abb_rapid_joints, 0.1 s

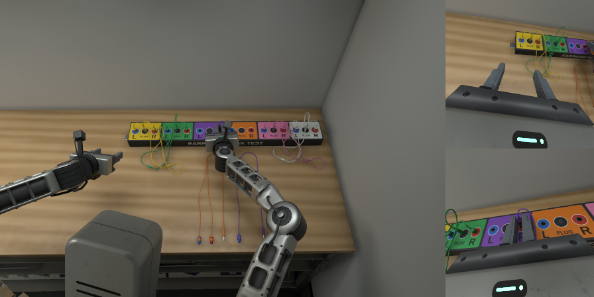R joints 104 28 -119 74 -146 30 86, 731 -163 70, 92 12 -38, 13 -99 0, 11. L joints 135 45 -121 112 -105 56 67, 542 171 159, 74 -9 -66, -12 -99 0, 60. Torso joints 241. Base. Camera 15 -197 977, 57 2 -82, 4 -100 1
T_ROB_R: MoveAbsJ [103.9,28.4,-119.2,73.8,-146.4,30.4,86.2], vmax, fine, tool0;
T_ROB_R: g_MoveTo 10.7;
T_ROB_L: MoveAbsJ [134.7,44.9,-120.6,112.1,-104.5,55.9,66.6], vmax, fine, tool0;
T_ROB_L: g_MoveTo 59.7;
Set_torso [241.0];
Set_base [0.0,0.0,0.0];

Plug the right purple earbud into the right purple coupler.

T_ROB_R: MoveAbsJ [102.2,29.0,-117.8,74.2,-150.3,30.9,88.3], vmax, fine, tool0;
T_ROB_R: g_MoveTo 0.0;
